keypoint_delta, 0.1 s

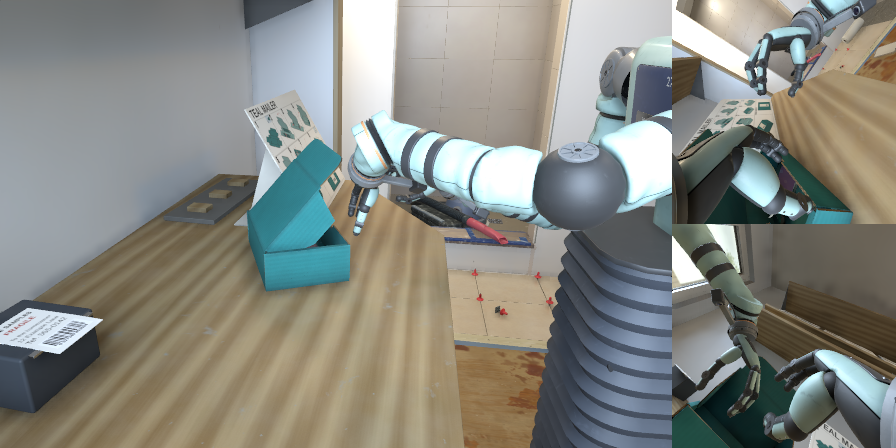R 117 270 926, -89 34 -31, -32 -94 -13, 39, tips 10 14 102, 21 66 108, 3 64 105. L 39 311 850, -23 97 11, -2 10 -99, 55, tips 13 -5 105, 18 -73 105, 3 -73 105. Base. Camera 416, 0 35 94, 100 0 0

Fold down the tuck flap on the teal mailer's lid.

R478485512520528510507544507t502501501i499500499m500500500 L512484458495500499494497507t500500500i500500500m500499500 B500500500
